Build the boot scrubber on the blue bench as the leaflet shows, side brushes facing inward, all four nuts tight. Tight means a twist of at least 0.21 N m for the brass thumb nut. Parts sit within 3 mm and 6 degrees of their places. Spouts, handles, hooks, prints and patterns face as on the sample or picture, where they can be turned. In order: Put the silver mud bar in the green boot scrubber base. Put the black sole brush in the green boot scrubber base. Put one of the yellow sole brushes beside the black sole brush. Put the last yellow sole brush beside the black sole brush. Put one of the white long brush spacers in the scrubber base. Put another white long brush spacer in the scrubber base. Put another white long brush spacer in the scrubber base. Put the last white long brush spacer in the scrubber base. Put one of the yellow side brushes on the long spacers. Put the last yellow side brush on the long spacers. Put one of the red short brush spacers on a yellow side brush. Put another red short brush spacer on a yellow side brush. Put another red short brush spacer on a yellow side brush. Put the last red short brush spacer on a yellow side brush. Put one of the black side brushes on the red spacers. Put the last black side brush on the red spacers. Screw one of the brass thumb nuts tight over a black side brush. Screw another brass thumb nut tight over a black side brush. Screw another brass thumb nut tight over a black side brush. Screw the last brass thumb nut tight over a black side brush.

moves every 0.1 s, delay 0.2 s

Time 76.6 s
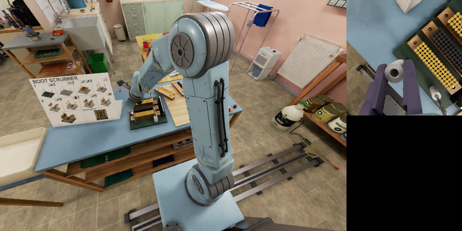C552 R442622367447583516527499596021e513526314 E481552

hold
R500502500
R499504499500500499500
R499505500
R500505500
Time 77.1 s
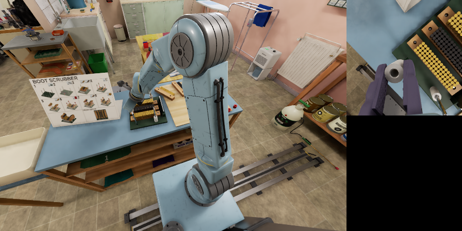C552 R442622367447583516527499596021e513527315 E481552

R501507500
R500510500
R500518500
R500527500
R500533500
